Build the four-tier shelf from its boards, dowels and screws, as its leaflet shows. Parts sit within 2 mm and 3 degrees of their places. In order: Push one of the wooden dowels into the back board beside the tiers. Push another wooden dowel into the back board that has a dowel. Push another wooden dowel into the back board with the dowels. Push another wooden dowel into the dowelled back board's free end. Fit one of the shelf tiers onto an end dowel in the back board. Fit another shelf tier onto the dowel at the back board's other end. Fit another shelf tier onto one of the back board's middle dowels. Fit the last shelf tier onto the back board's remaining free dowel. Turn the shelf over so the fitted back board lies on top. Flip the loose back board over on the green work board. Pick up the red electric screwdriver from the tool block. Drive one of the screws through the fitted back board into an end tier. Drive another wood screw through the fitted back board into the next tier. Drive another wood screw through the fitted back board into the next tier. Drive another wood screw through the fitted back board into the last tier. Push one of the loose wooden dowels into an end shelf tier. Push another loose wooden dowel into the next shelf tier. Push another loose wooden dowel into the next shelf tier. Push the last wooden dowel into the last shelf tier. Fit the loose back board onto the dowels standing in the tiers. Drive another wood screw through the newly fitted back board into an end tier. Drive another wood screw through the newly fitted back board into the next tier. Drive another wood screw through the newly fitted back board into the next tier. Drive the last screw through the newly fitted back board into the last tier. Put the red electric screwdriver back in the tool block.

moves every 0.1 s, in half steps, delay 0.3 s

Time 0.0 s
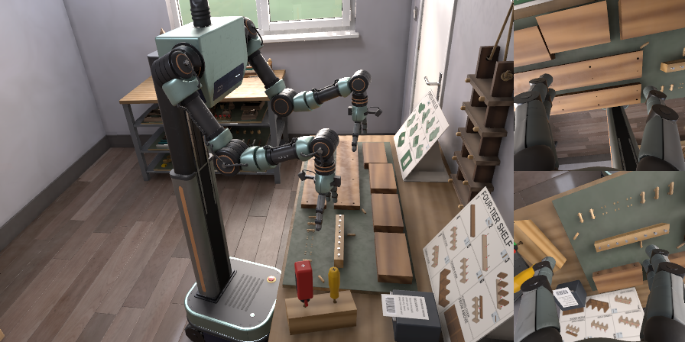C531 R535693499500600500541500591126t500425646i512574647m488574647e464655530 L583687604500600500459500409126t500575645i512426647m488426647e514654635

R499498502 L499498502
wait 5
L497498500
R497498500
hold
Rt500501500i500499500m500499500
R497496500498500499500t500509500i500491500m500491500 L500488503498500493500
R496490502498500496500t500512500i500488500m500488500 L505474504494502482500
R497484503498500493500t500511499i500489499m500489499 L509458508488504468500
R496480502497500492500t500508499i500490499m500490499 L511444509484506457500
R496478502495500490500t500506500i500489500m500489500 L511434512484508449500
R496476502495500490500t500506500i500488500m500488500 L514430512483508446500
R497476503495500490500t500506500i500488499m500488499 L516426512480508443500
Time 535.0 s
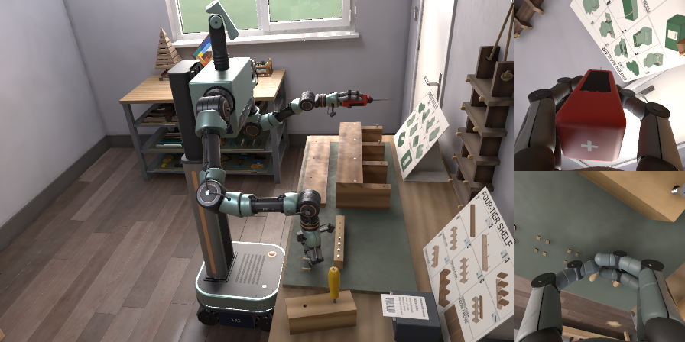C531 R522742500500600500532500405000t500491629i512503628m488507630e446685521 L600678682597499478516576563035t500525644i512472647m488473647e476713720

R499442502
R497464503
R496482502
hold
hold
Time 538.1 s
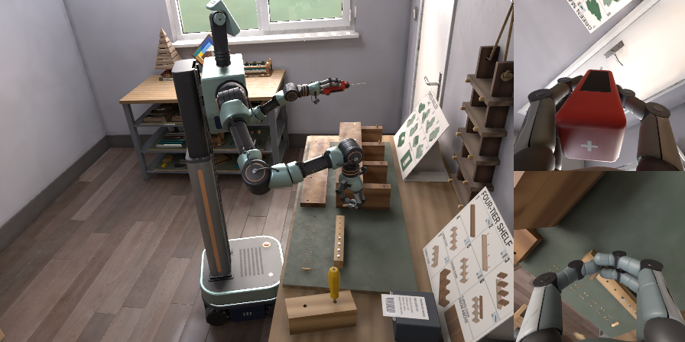C531 R566720549506598517572507431000t500492630i512502628m488507631e485678533 L584678733600499505498576565035t500525644i512472647m488473647e455713736

R554450587540460469500
R558458589542464467500
R560466589541470464500
R565476593543476463500
R566484594541480464500
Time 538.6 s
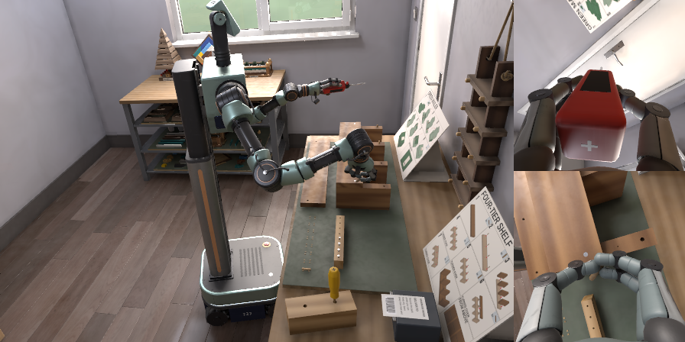C531 R581707572517583553593504464000t500492630i512502628m488507631e495683541 L584677733600499505498576565035t500525644i512472647m488473647e455713736

R571494598541486464500
R569500597539492467500
R567506597535496469500
R564510597532500472500
R554514587527504475500
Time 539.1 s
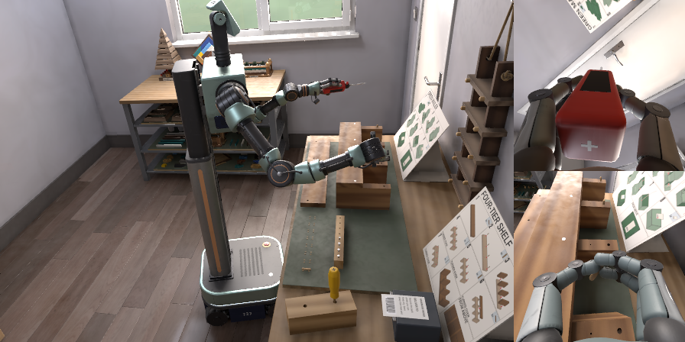C531 R600703597527551582596484478000t500492630i512502628m488507631e506690557 L584678733600499505498576565035t500525644i512472647m488473647e455713736

R542520571520504483500
R524528542512504489500
R508532515
R497522500
R496508499
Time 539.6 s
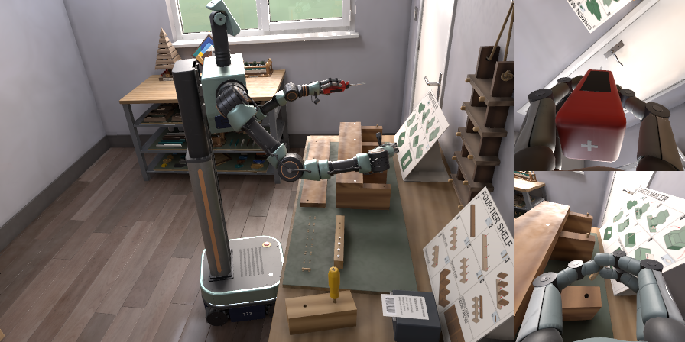C531 R613708617535526590592472472000t500492630i512502628m488507631e513694574 L584678734600499505498576565035t500525644i512472647m488473647e454713736

hold
hold
hold
hold
hold
hold
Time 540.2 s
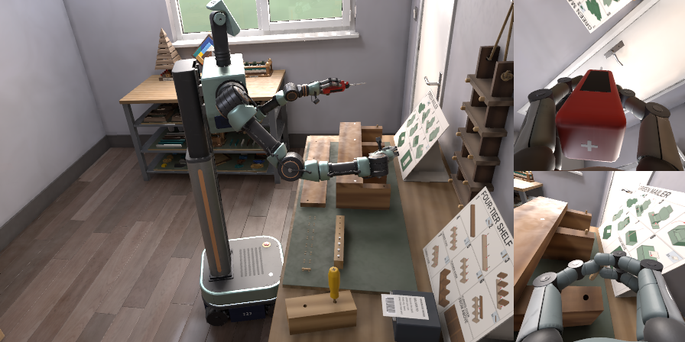C531 R613711617536526590592471472000t500492630i512502628m488507631e513694574 L584678733600499505498576565035t500525644i512472647m488473647e454713736

hold
R494496492
R491496487500498497500
R486498480498498496500
R483498477
R484498478500500497500
R486496483500498497500
R489498485
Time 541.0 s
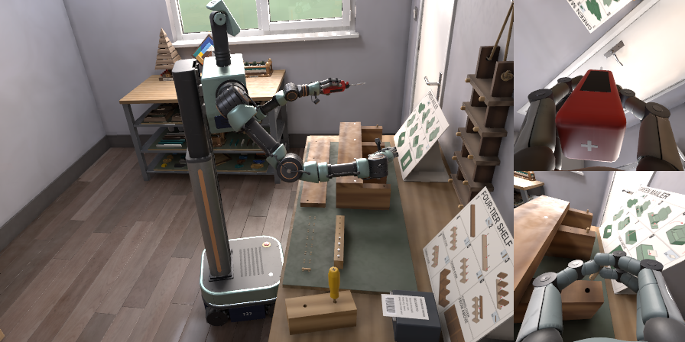C531 R611711613536526590591470473000t500492630i512502628m488507631e511695572 L584678733600499505498576565035t500525644i512472647m488473647e454713736

R492500491
R496506499
R500508506
R502508507t500505497m500491494
R502506507
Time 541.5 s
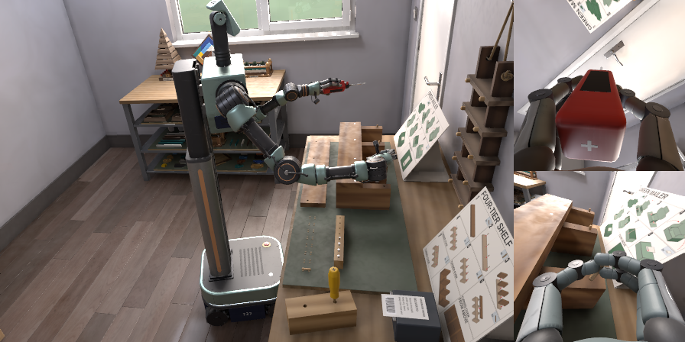C531 R609711610535526590591469473000t500492630i512502628m488507631e510695569 L584678733600499505498576565035t500525644i512472647m488473647e454713736

R500506506
R500504503
R499504502
R499502502
R497502500
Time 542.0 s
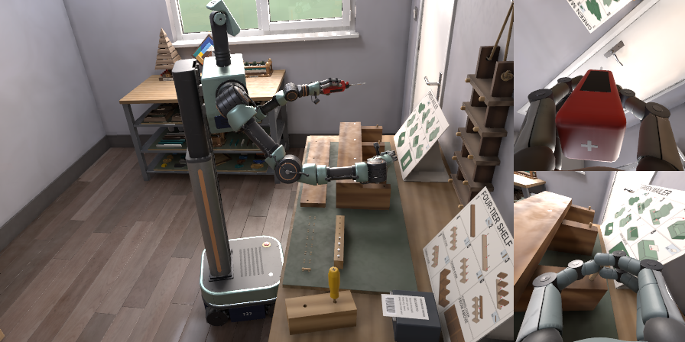C531 R610714612535526590591469473000t500492630i512502628m488507631e511695571 L584678733600499505498576565035t500525644i512472647m488473647e454713736

R496502499
R494502498
R494500495
R494500495
R494500495
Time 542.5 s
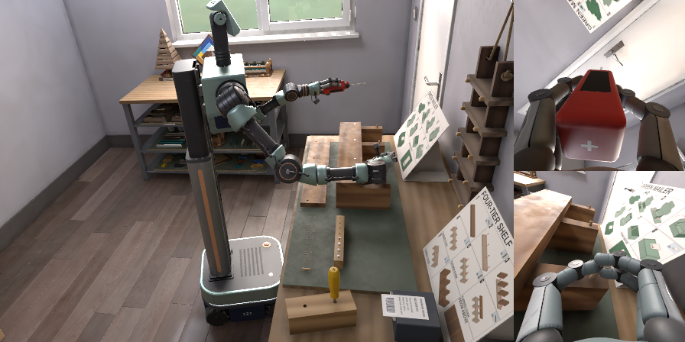C531 R610715612535526590591469473000t500492630i512502628m488507631e511695571 L584678734600499505498576565035t500525644i512472647m488473647e454713736

hold
hold
hold
Rt500503499i500499500m500495498
Rt500499500i500499500m500499500
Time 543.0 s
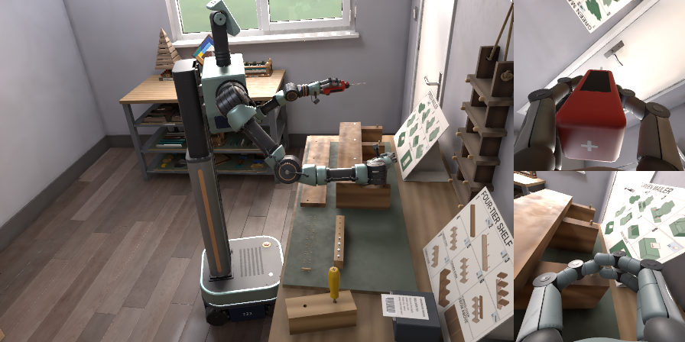C531 R610715611535526590591469473000t500492630i512502628m488507631e510695571 L584678734600499505498576565035t500525644i512472647m488473647e454713736

Rt500498500i500502500m500501500
R496498499t500497500i500503500m500503500
Rt500497499i500505500m500504499
Rt500494499i500509500m500507499
Rt500496499i500509501
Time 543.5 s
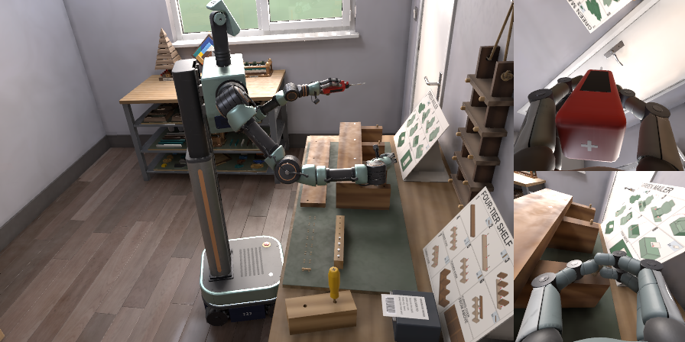C531 R610716611535526590591469473000t500490630i512503628m488508632e510695571 L584678733600499505498576565035t500525644i512472647m488473647e454713736

Rt500497500i500507502m500503500
Rt500499500
hold
R497496500
R496494502
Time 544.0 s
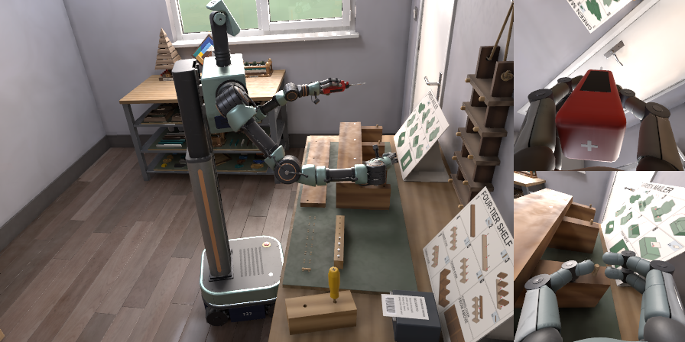C531 R610716611535526590591469473013t500484629i512513630m488514631e510695571 L584678733600499505498576565035t500525644i512472647m488473647e454713736

R494492500
R494488500 Li500529489
R497484500
R497480500i500501500
R500482500494500500500
R504488501486496504500
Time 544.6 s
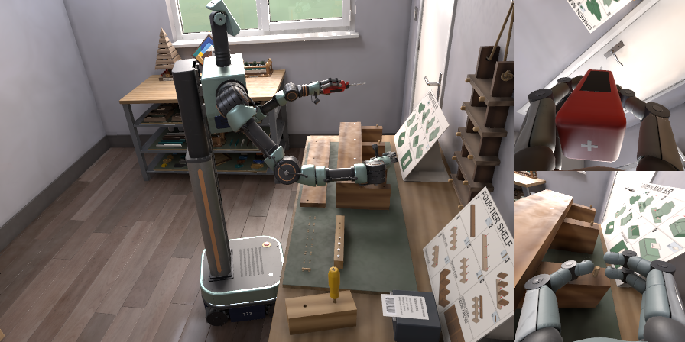C531 R609714611535526590591469473013t500484629i512514630m488514631e510695570 L584678733600499505498576565035t500525644i512472647m488473647e454713736

R509492502478494507500
R511494502472492511500
R511496502471492512500
R511494502471492512500
R512494505471492512500
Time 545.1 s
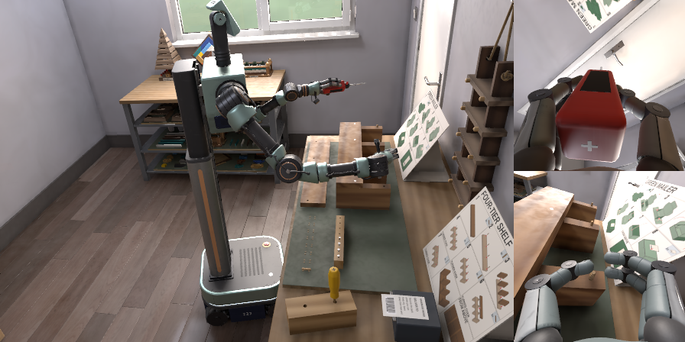C531 R611712611532537587593469479013t500484629i512515630m488514631e514692571 L584678733600499505498576565035t500525644i512472647m488473647e454713736

R511494502471492512500
R511494502470492511500
R511494502472492511500
R506498502479494509500
R502506501486496504500
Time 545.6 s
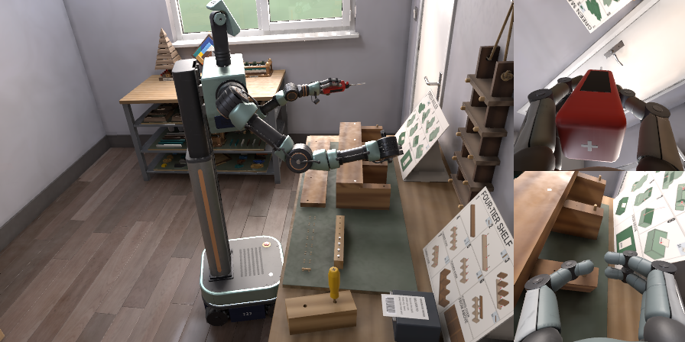C531 R614712611520561576597477494013t500484629i512515630m488514631e525684577 L584678733600499505498576565035t500525644i512472647m488473647e454713736

R500512500493498502500
R498514499
R498512499
R497514497
R498512499
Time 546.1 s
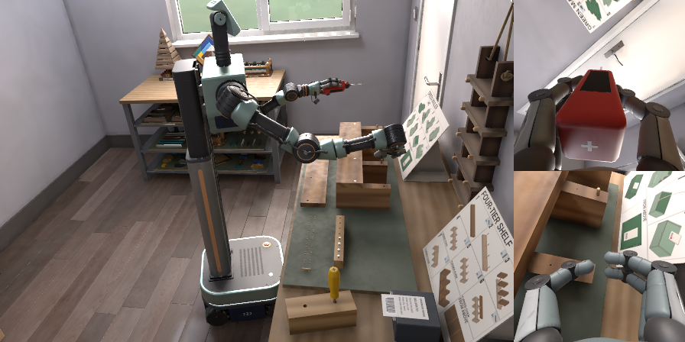C531 R616714612513572568598481500013t500484629i512515630m488514631e529679581 L584678734600499505498576565035t500525644i512472647m488473647e454713736

R498518496
R500524494
R500530494t500499502
R501536493
R502538491t500498503
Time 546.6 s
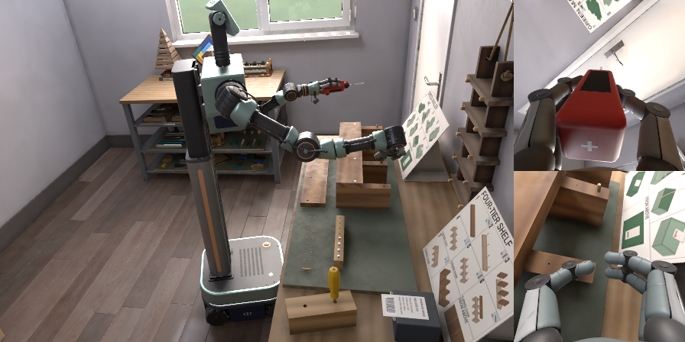C531 R616715612513572568598481501012t500485628i512515630m488514631e529679581 L584677734600498505498576565035t500525644i512472647m488473647e454713736

R502542491t500498504
R501546490
R501546490
Rt500497505
hold
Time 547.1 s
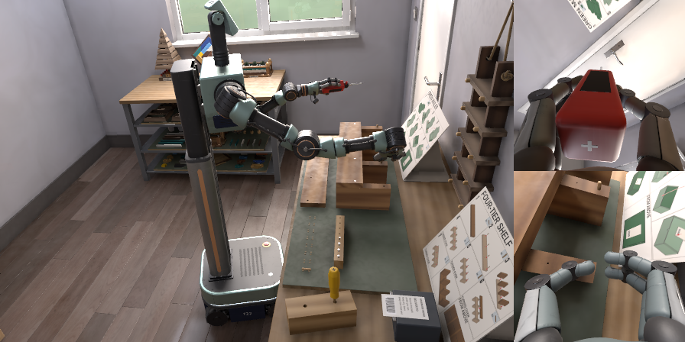C531 R616716612513572568598482500012t500486627i512515630m488514631e530677582 L583677734600498505498576565035t500525644i512472647m488473647e455713736

Rt500496506
Rt500495506
R502534491t500491506i500503500m500503500
R501514496t500490506
R500490497t500490506
R497462500t500490505
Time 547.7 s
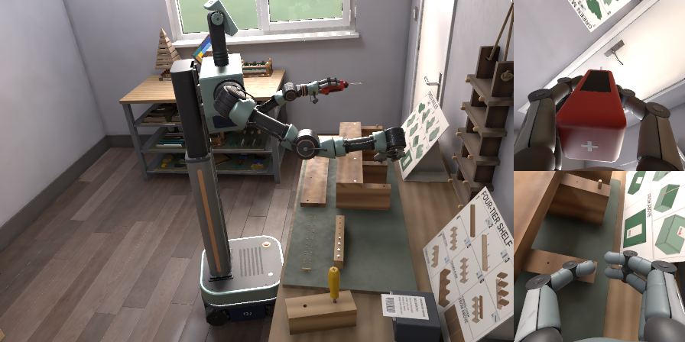C531 R615716611513572568598482500011t500486628i512515630m488514631e530677582 L583677734600498505498576565035t500525644i512472647m488473647e455713736

R493442502
R490442502t500501498
R492462503t500505496
Rt500506496
R500496500
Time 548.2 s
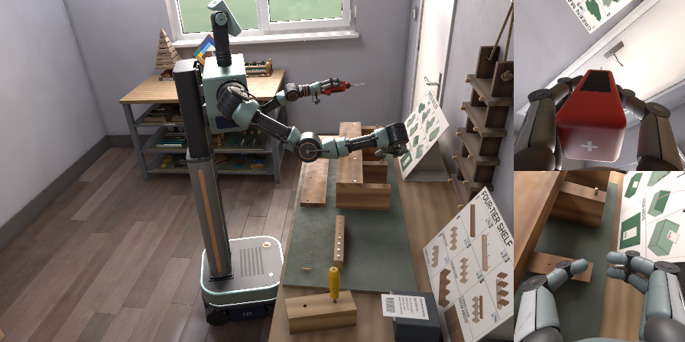C531 R616709611513572568598482500025t500475634i512517630m488517631e530678581 L585678733600499505498576565035t500525644i512472647m488473647e455713736

hold
hold
hold
hold
R494498500
